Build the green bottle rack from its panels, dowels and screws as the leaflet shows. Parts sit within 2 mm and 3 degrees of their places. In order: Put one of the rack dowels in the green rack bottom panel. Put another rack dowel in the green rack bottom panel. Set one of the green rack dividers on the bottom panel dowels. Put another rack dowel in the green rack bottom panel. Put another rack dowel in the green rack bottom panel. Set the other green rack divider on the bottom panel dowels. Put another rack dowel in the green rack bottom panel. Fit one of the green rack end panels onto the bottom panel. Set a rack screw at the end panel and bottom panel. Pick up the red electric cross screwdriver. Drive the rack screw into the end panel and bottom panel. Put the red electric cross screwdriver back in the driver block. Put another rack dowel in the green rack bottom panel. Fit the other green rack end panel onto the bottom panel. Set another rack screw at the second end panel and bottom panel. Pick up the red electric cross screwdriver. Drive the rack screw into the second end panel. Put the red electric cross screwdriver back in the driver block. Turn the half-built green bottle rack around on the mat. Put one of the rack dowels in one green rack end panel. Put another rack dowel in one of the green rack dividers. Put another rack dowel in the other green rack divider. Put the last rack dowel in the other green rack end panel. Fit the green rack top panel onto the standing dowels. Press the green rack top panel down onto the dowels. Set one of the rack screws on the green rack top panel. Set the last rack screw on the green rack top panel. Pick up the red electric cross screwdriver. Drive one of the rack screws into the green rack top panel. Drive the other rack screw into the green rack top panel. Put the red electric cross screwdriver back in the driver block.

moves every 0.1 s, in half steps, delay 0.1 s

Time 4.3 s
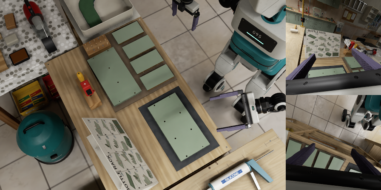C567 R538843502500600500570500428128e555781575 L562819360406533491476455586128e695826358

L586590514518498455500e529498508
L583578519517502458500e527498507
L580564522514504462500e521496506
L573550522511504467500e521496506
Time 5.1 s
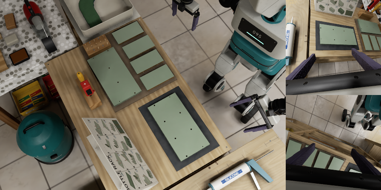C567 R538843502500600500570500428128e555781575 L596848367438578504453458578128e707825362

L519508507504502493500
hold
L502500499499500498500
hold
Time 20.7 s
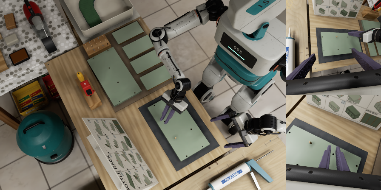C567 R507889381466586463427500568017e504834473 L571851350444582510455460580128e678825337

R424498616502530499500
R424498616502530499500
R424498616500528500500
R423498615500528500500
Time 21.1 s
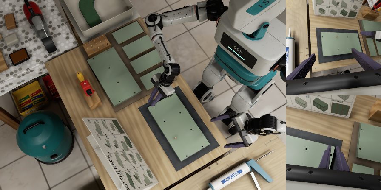C567 R490888406459586471443501582017e498833495 L571851350444582510455459580128e678825337

R426498616502528499500
R428498615502528499500
R427496613502528499500
R426496616502528499503
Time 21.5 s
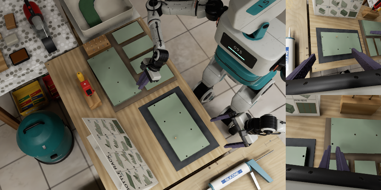C567 R474887432454586480462501593017e499831518 L571851350444582510455460580128e678825337

R426496616500528500500
R426498616500528500500
R426498616502528499500
R428496615502528499500
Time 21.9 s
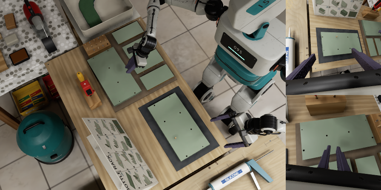C567 R457886457451587490483501598020e505827535 L571851350444582510455460580128e678825337

R428496615501528502500
R428496615501528502500
R428496615500528500500
R430496615500528500500
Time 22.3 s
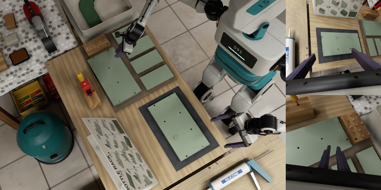C567 R441886483450587501504501600020e511823546 L571851350444582510455460580128e678825337

R432496610502528501500
R438496600502524501500
R452498577500518500500
R470498553500512500500
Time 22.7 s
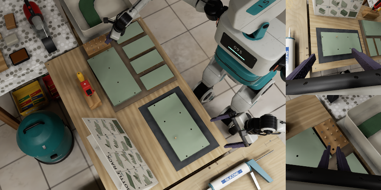C567 R427885506452587511523500597020e514822550 L571851350444582510455460580128e678825337

R487498525501506502500
R495500506
hold
hold
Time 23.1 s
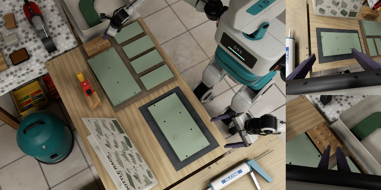C567 R424885511452587513527501596020e514822550 L571851350444582510455460580128e678825337

R494518500
R488534501
R488538503
R494532502
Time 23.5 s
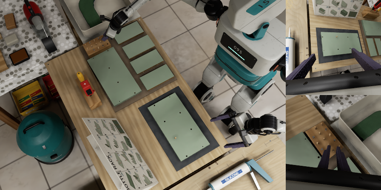C567 R422889511452587513527500596020e513823549 L571851350444582510455460580128e678825337

R498518501
hold
R500500500
R502500499500500500480
hold
R500500500
hold
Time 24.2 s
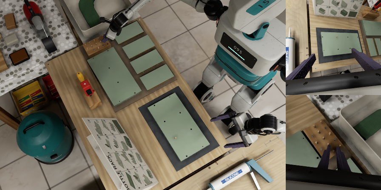C567 R422893511452587513527500596020e513824548 L571851350444582510455460580128e678825337

hold
hold
hold
hold
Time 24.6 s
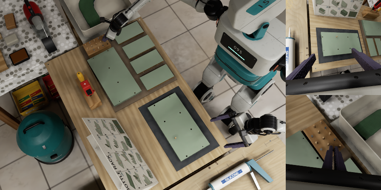C567 R422893511452587513527500596006e513824548 L571851350444582510455460580128e678825337

R500478500
R501454498
R511440488500498500500
R526442474500494500500
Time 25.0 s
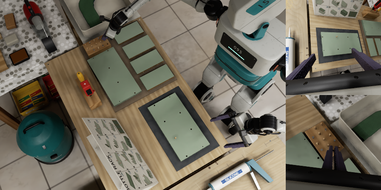C567 R422888511452587513527501596006e513823549 L571851350444582510455460580128e678825337

R551466445502484499500
R576494417502476499500
R588506403500474500500
R591508400499474498500
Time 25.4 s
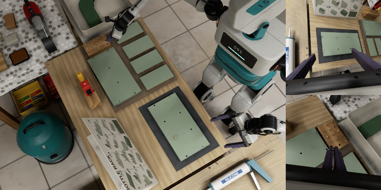C567 R432880499450586508516500599006e515821551 L571851350444582510455460580128e678825337

R591510400499472498500e491500490
R589510400499472498500e484502482
R589506400499474498500e477504473
R591508400499474498500e475514464
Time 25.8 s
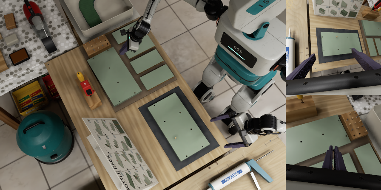C567 R452882477449586498495500600006e513821549 L571851350444582510455460580128e678824337

R591506400499472498500e470516457
R592508402499472498500
R590506402499472498500
R590506402499472498500
